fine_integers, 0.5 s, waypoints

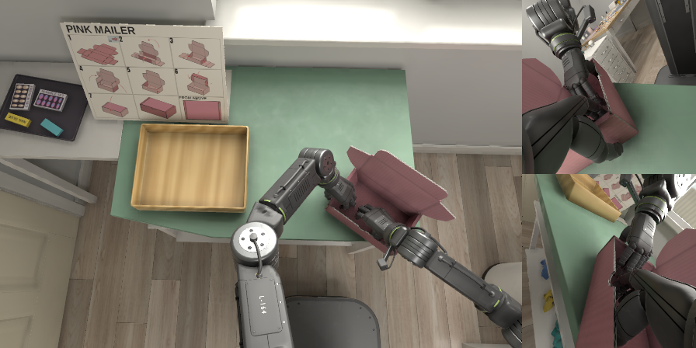R 437 -38 795, 1 1 -100, 84 55 1, 55, tips 13 6 104, 18 73 105, 3 73 105, -11 74 102, -23 74 92. L 509 49 800, 0 0 -100, 50 87 0, 33, tips 12 -22 105, 18 -65 105, 3 -69 106, -10 -66 102, -23 -61 91. Base. Camera 282 252 1829, 28 1 -96, 2 -100 0
43723,-3801,79469,14905,27640,230,5470,1270,555,10410,1755,7252,10507,312,7317,10501,-1060,7371,10192,-2272,7427,9192,50854,4902,80050,8128,30336,-5,3258,1249,-2214,10469,1785,-6527,10529,325,-6938,10552,-1014,-6603,10244,-2294,-6095,9149,0,0,0

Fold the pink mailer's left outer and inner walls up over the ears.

43693,-3851,79259,14915,27634,214,5608,1385,519,10436,1753,7263,10507,313,7383,10505,-1061,7368,10190,-2350,7468,9121,51057,5232,80158,8108,30357,29,2530,1261,-3013,10480,1789,-6519,10528,304,-6922,10567,-1013,-6615,10248,-2291,-6021,9149,-8,0,4
